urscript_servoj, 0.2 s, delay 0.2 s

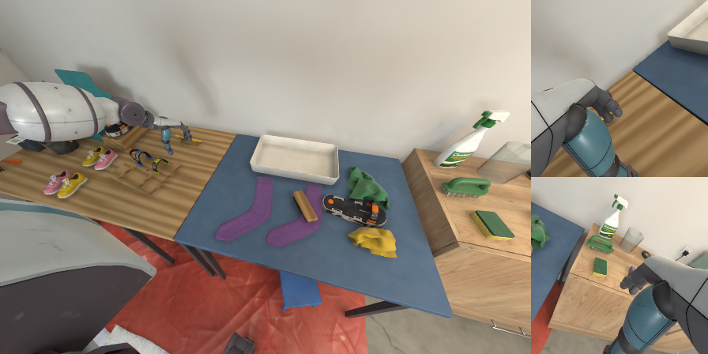R joints 24 143 -43 122 17 9 109, 491 -591 330, 0 0 -100, 100 0 0, 119, tips 21 -14 152, 30 130 154, 6 130 155. L joints 70 96 -70 96 88 -30 7, 579 716 131, 1 0 -100, -100 -8 0, 92, tips 22 -2 153, 34 -114 155, 9 -114 154. Torso joints 478. Base. Head 29 49. Camera 186 38 658, 58 32 -75, 48 -88 0
servoj([0.4232, 2.4930, -0.7505, 2.1251, 0.2958, 0.1540, 1.9001]) # right
rq_move(0) # right
set_thumb([0.021, -0.014, 0.152]) # right
set_index([0.030, 0.130, 0.154]) # right
set_middle([0.006, 0.130, 0.155]) # right
servoj([1.2286, 1.6825, -1.2280, 1.6706, 1.5319, -0.5164, 0.1270]) # left
rq_move(57) # left
set_thumb([0.022, -0.002, 0.153]) # left
set_index([0.034, -0.114, 0.155]) # left
set_middle([0.009, -0.114, 0.154]) # left
set_torso([0.478])
set_base([0.000, 0.000, 0.0000])
set_head([0.4984, 0.8497])

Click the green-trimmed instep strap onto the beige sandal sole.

servoj([0.4169, 2.4900, -0.7487, 2.1244, 0.2951, 0.1504, 1.8998]) # right
servoj([1.3092, 1.7971, -1.3951, 1.6132, 1.8829, -0.4562, -0.2589]) # left
set_index([0.034, -0.115, 0.155]) # left
set_middle([0.009, -0.115, 0.154]) # left
set_torso([0.479])
set_head([0.5009, 0.8491])
